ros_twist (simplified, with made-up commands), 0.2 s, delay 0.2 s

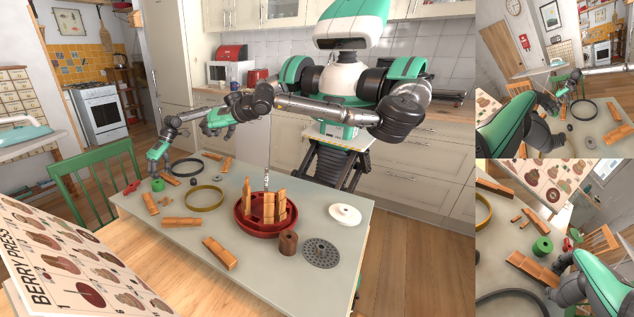R 646 -432 127, 1 0 -100, 99 14 1, 23, tips 15 27 124, 24 65 125, 6 65 125, -10 41 58, -21 40 52. L 550 -166 339, -19 -44 -88, -54 79 -28, 40, tips 15 -19 124, 24 -74 125, 7 -74 125, -10 -40 66, -22 -39 59. Base. Camera 978 359 595, -62 -64 -45, -71 71 -3

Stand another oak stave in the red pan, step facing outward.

right_twist: {linear: {x: -0.004, y: -0.001, z: 0.012}, angular: {x: 0.00, y: 0.00, z: 0.00}}
right_gripper: {position: 0.008}
right_thumb: {thumb_x: 0.000, thumb_y: 0.011, thumb_z: 0.000}
right_index: {index_x: 0.000, index_y: 0.000, index_z: 0.000}
right_middle: {middle_x: 0.001, middle_y: -0.007, middle_z: -0.004}
right_ring: {ring_x: -0.005, ring_y: 0.005, ring_z: -0.005}
right_little: {little_x: 0.000, little_y: 0.000, little_z: 0.000}
left_twist: {linear: {x: 0.000, y: 0.000, z: 0.000}, angular: {x: 0.00, y: 0.00, z: 0.00}}
left_gripper: {position: 0.041}
left_thumb: {thumb_x: 0.000, thumb_y: 0.000, thumb_z: 0.000}
left_index: {index_x: 0.000, index_y: 0.000, index_z: 0.000}
left_middle: {middle_x: 0.000, middle_y: 0.000, middle_z: 0.000}
left_ring: {ring_x: 0.000, ring_y: 0.000, ring_z: 0.000}
left_little: {little_x: 0.000, little_y: 0.000, little_z: 0.000}
cmd_vel: {linear: {x: 0.000, y: 0.000}, angular: {z: 0.00}}
